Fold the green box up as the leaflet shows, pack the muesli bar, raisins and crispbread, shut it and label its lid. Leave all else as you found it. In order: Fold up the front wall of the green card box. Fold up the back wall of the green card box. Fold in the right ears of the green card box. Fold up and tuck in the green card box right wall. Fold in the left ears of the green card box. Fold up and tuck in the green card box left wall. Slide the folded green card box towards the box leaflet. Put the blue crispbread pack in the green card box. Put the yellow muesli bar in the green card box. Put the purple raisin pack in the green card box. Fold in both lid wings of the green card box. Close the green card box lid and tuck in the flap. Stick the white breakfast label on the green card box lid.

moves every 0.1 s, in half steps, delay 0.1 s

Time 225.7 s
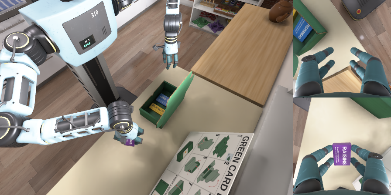C558 R481653294500600500600500492041t518471631i519528631m481528631r481472631e406596280 L528649393503599486479514597039t519528631i519472631m481473631r481528631e527576475

R548482580502456499500
R553486580500456500500
R556492581500454500500e577498526
R562496581500456500500e582496532
R565498579500456497500
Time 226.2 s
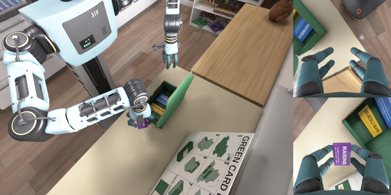C558 R494650313499600500596501527041t518471631i519528631m481528631r481472631e422596285 L528649393503599486479514597039t519528631i519472631m481473631r481528631e527576475

R566498580500456497500
R566498580502454499500
R566498580500454500500
R566500580499454498500
R566500578500456497500
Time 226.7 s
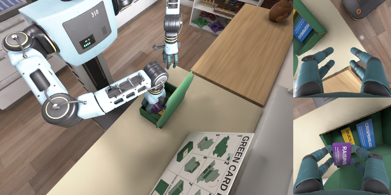C558 R509650331499600500581501559041t518471631i519528631m481528631r481472631e441596298 L528649393503599486479514597039t519528631i519472631m481473631r481528631e527576475

R563500577500458497500
R557498569500462497500
R547498557500468497500
R527498535500480497500
R511498514502490499500
